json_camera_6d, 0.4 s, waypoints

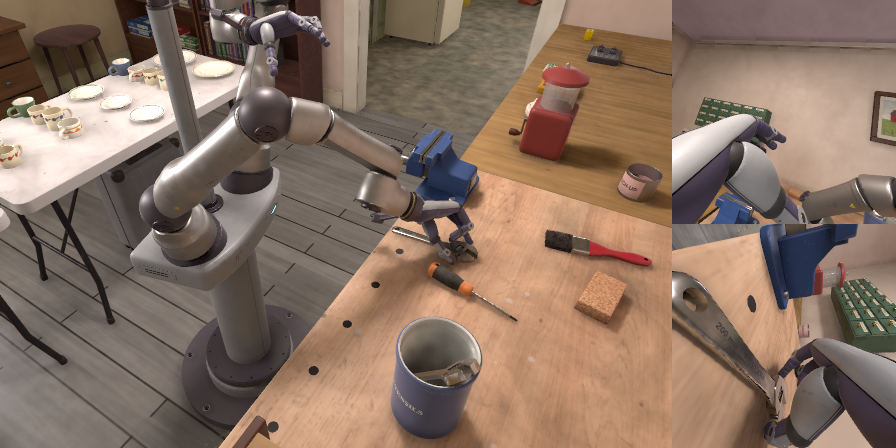R 285 55 1035, 55 83 9, 72 -53 44, 35, tips 14 12 137, 26 91 139, 6 36 99, -11 31 89. L -88 -378 996, 43 82 -38, -81 53 23, 106, tips 17 12 136, 28 -115 137, 5 -116 138, -18 -116 134. Camera 739, 0 -75 -66
{"right": {"position": [0.285, 0.055, 1.035], "rotation": [-0.415, 0.178, 0.892, 0.721, -0.533, 0.442], "gripper": 0.035, "thumb": [0.014, 0.012, 0.137], "index": [0.026, 0.091, 0.139], "middle": [0.006, 0.036, 0.099], "ring": [-0.011, 0.031, 0.089]}, "left": {"position": [-0.088, -0.378, 0.996], "rotation": [-0.394, -0.205, -0.896, -0.812, 0.535, 0.235], "gripper": 0.106, "thumb": [0.017, 0.012, 0.136], "index": [0.028, -0.115, 0.137], "middle": [0.005, -0.116, 0.138], "ring": [-0.018, -0.116, 0.134]}}

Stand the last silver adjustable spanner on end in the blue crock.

{"right": {"position": [0.285, 0.056, 1.035], "rotation": [-0.416, 0.172, 0.893, 0.721, -0.535, 0.439], "gripper": 0.029, "thumb": [0.017, 0.016, 0.136], "index": [0.026, 0.086, 0.138], "middle": [0.005, 0.036, 0.099], "ring": [-0.011, 0.031, 0.089]}, "left": {"position": [-0.088, -0.377, 0.996], "rotation": [-0.394, -0.204, -0.896, -0.812, 0.535, 0.235], "gripper": 0.106, "thumb": [0.017, 0.012, 0.136], "index": [0.028, -0.115, 0.137], "middle": [0.006, -0.116, 0.138], "ring": [-0.018, -0.116, 0.134]}}
